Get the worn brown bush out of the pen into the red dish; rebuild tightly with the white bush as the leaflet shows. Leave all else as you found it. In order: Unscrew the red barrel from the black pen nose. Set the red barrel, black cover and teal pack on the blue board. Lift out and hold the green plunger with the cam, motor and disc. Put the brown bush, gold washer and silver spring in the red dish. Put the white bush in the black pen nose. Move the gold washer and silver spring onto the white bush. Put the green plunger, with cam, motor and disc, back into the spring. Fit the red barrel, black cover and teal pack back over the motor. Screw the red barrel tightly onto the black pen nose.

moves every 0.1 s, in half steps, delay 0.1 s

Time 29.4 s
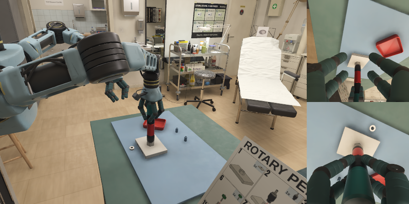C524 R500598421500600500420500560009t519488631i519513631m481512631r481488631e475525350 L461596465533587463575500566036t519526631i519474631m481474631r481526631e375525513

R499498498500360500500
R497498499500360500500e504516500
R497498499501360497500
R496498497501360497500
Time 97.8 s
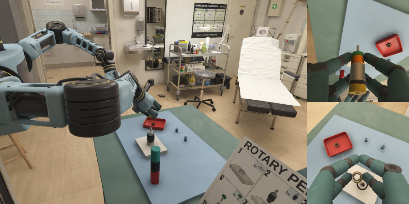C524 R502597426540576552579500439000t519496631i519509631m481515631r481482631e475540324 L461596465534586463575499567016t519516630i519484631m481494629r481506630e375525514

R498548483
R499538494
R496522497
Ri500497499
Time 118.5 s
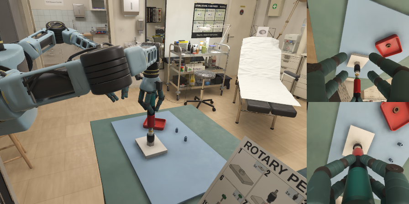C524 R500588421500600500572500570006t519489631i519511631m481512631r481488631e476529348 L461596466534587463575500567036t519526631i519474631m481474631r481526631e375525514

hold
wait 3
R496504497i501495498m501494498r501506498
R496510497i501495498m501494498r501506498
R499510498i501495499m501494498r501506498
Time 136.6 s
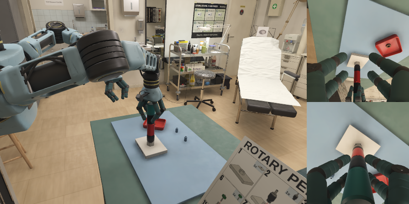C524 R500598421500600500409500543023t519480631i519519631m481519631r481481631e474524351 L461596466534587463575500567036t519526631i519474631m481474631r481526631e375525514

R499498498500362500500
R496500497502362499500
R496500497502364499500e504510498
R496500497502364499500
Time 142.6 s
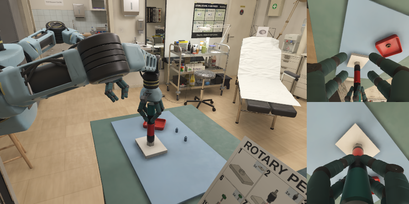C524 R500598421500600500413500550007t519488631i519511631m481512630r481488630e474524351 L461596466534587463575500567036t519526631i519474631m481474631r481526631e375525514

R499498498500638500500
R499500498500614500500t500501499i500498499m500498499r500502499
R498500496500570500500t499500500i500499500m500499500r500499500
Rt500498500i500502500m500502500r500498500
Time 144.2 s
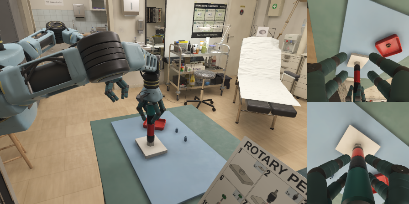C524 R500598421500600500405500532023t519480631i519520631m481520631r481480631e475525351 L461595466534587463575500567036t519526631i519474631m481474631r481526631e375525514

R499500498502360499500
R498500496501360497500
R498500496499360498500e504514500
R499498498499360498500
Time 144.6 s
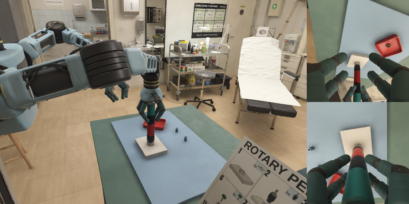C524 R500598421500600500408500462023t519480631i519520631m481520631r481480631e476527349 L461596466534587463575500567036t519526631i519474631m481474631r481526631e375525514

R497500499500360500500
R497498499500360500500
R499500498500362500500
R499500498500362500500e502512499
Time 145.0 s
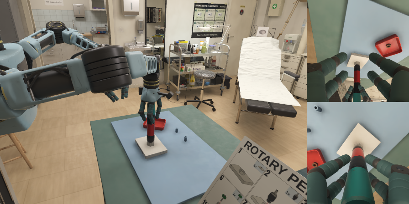C524 R500598421500600500465500406023t519480631i519520631m481520631r481480631e476530349 L461596466534587463575500567036t519526631i519474631m481474631r481526631e375525514

R498500496500360500500
R496498497502360499500
R497498499502360499500
R499498498500360500500
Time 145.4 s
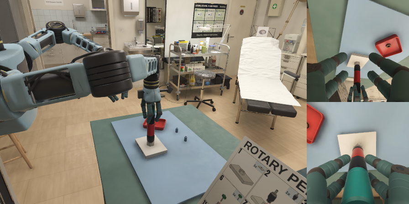C524 R500598421500600500544500410023t519480631i519520631m481520631r481480631e477532348 L461596466534587463575500567036t519526631i519474631m481474631r481526631e375525514

R499500498500360500500e502510504
R499500498500360500500
R499500498502360499500
R499498498500386500500
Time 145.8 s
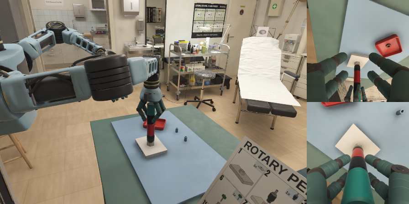C524 R500598421500600500596500471023t519480631i519520631m481520631r481480631e477534348 L461596466534587463575500567036t519526631i519474631m481474631r481526631e375525514

R498498496500428500500
hold
hold
R497500499
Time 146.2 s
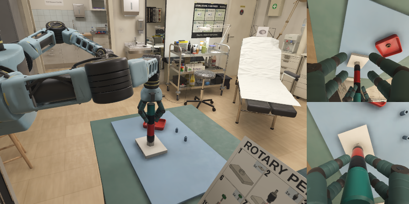C524 R501598421500600500599500512023t519480631i519520631m481520631r481480631e478535348 L461595466534587463575500567036t519526631i519474631m481474631r481526631e375525514

hold
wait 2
Rt500504500i500496500m500496500r500506499
Rr500506499
Rt500504500i500496500r500505499
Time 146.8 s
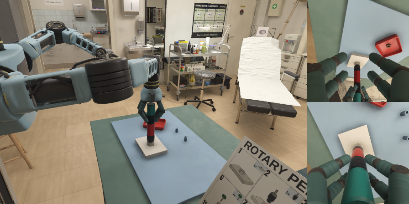C524 R500598421500600500599500512018t519483631i519517631m481518631r481483631e478535348 L461596466534587463575500567036t519526631i519474631m481474631r481526631e375525514

Rt500504500i500496500m500496500r500504500
Rt500504500i500496500m500496500r500504500
Rt500504500i500496500
Rt500504500i500496500m500496500r500499500
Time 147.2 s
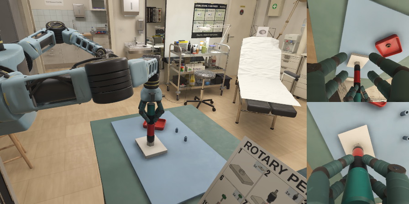C524 R500598421500600500599500512011t519487631i519514631m481514631r481487631e478535348 L461595466534587463575500567036t519526631i519474631m481474631r481526631e375525514

Rt500504499i500493498m500494498r500507498
Rt500513493i500479489m500479489r500522489
Rt500521488i500468480m500468480r500534479
R499498498500522500500
R497496499500564500500t499518490i500471481m500471482r500530480
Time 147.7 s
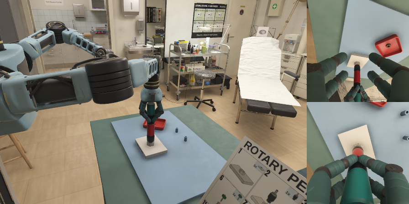C524 R501599421500600500600500510000t520494628i519508629m481507628r481492629e478535348 L461596466534587463575500567036t519526631i519474631m481474631r481526631e375525514

R497496499502602499500i500471481m500473482r500530480e498488505
R496496497502622499500t498518489i500469478m500472480r500532478
R496496497500628500500t498519489i500468477m500471479r500533477
R497496499500630500500
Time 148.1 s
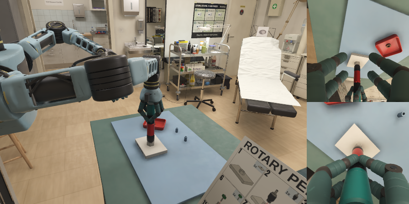C524 R500599421500600500590500457000t521495628i519508629m481506628r481492629e477534348 L461595466534587463575500567036t519526631i519474631m481474631r481526631e375525514

R497496499500630500500
R497496499500630500500
R499498498500630500500e497486506
R499498498500632500500
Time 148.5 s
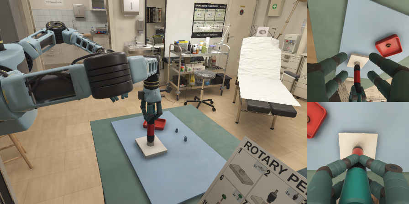C524 R500599421499600500527500404000t521500626i519507629m481504628r481492629e477532348 L461595466534587463575500567036t519526631i519474631m481474631r481526631e375525514

R499496498502632499500i500468477m500471479r500534475
R497498499501632497500
R499498498501630497500
R500498500499630498500
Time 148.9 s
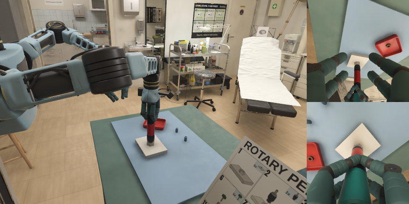C524 R500599421500600500461500408000t521500626i519507629m481504628r481492629e477530348 L461595466534587463575500567036t519526631i519474631m481474631r481526631e375525514

R500498500500630500500e496488509
R499498498500630500500
R500498496499630498500
R498498496499630498500
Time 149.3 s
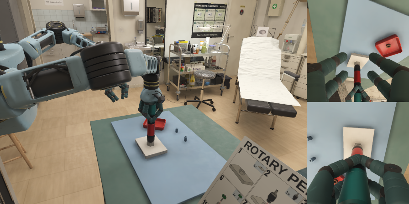C524 R500599421499600500405500469000t521500626i519507629m481504628r481492629e476528349 L461596466534587463575500567036t519526631i519474631m481474631r481526631e375525514

R498498496499630498500e494482510
R498498496500630500500 L498498496
R498498496500608500500
R498498496498568501500
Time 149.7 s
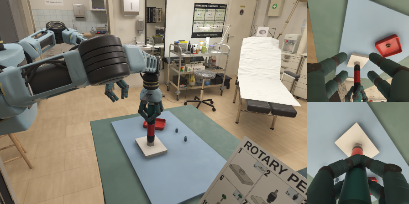C524 R500599421500600501409500541000t521500626i519507629m481504628r481492629e475525350 L461595466534587463575500567036t519526631i519474631m481474631r481526631e375525514

Rr500534476
hold
Rt497515491
R500498496
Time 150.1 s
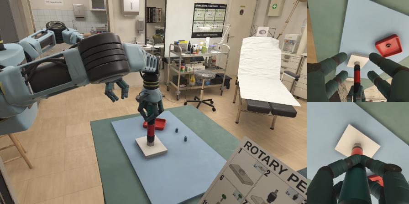C524 R500599421500600500414500552000t522498626i519508630m481505628r481493629e475525350 L461595466534587463575500567036t519526631i519474631m481474631r481526631e375525513

Ri500467476
R500498496500508500500
R500498496500536500500
R500498496500562500500
R498498496498560501500
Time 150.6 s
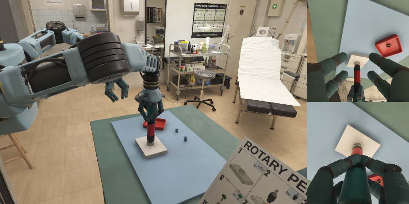C524 R500599421500600501423499564000t522499626i519507629m481502627r481495629e475524350 L461596466534587463575500567036t519526631i519474631m481474631r481526631e375525513

hold
Rt496516490r500531476
hold
hold
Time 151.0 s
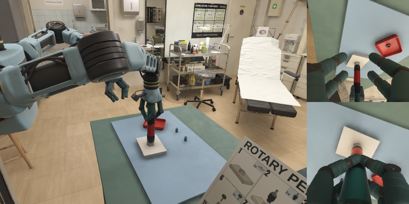C524 R500599421500600501432500574000t522499626i519507629m481502627r481495629e474524351 L461595466534587463575500567036t519526631i519474631m481474631r481526631e375525514

Rt497515491m500474480r500531477
Rt497508495i500477485m500483488r500522485
Rt498493502i500498497m500503500r500500498
Rt498480505i500514502m500519504r500484502
Rt497478504i500517502m500522504r500481502
Rt497478504i500518502m500523504r500479503
Rt496485502i500509501m500511502r500482502
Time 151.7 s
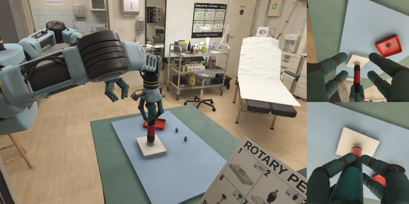C524 R500598421500600500433500575014t522485630i519515630m481514630r481488630e474524351 L461595466534587463575500567036t519526631i519474631m481474631r481526631e375525514

R502500495499502498500t496489501i500502500m500503500r500482502
R500498496t497489500i500505500m500505500r500476501
R498486496t499488499i500514500m500513499r500482499
R497470499t500492500m500513500r500491500
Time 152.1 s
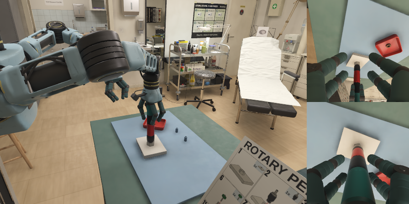C524 R501599421500600500435500576039t518469631i519524631m481525631r481470631e474523351 L461596466534587463575500567036t519526631i519474631m481474631r481526631e375525513

R497444499t501497500r500498500
R497420499t501501500
R499400498
R496388497e480458501
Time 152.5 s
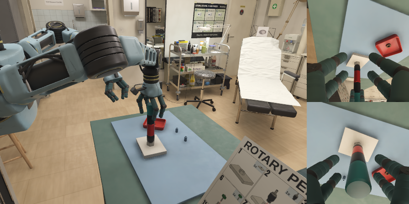C524 R500591421500600500435500576060t519461631i519537631m481537631r481461631e473521350 L461595466534587463575500567036t519526631i519474631m481474631r481526631e375525513

R493382495
R482384491
R454408477
R424436463
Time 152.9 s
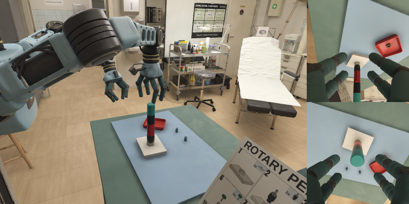C524 R500572420500600500435500576059t519462631i519538631m481537631r481462631e470513349 L461595466534587463575500567036t519526631i519474631m481474631r481526631e375525514

R408468454
R410486453
R428496461
R448500473
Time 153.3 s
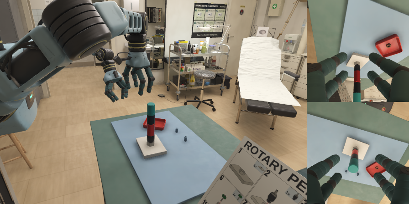C524 R487564414501600500435500576059t519462631i519538631m481537631r481462631e466508339 L461595465534587463575500567036t519526631i519474631m481474631r481526631e375525514

R470502486
R486502494
hold
hold
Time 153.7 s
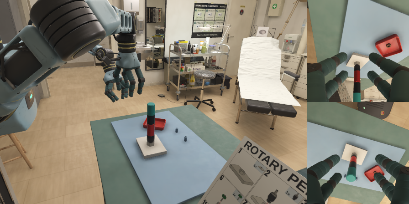C524 R480564411501600500435500576059t519462631i519538631m481537631r481462631e465507335 L461595466534587463575500567036t519526631i519474631m481474631r481526631e375525513

hold
hold
hold
hold
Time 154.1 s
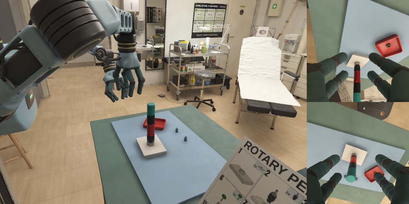C524 R480564411500600500435500576059t519462631i519538631m481537631r481462631e465507335 L461595465534587463575500567036t519526631i519474631m481474631r481526631e375525513

hold
hold
hold
hold
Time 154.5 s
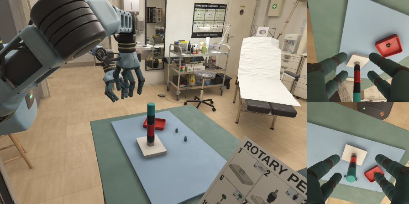C524 R480564411500600500435500576059t519462631i519538631m481537631r481462631e465507335 L461595466534587463575500567036t519526631i519474631m481474631r481526631e375525513

done
